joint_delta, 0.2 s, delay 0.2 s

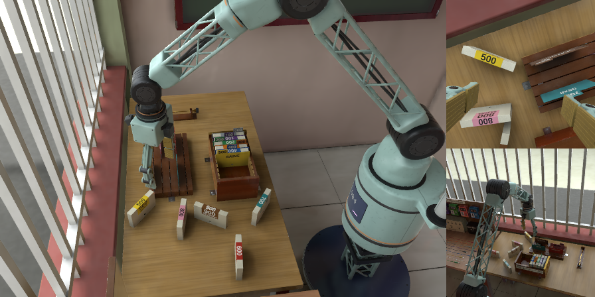R joints 4 40 91 -1 51 23, 857 -61 181, -2 -1 -100, -45 -89 2, 133. Torso joints 91. Base. Camera 798 876 1156, -12 -71 -69, -99 14 2

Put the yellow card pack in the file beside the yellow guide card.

R476564409506513625500 B500500500
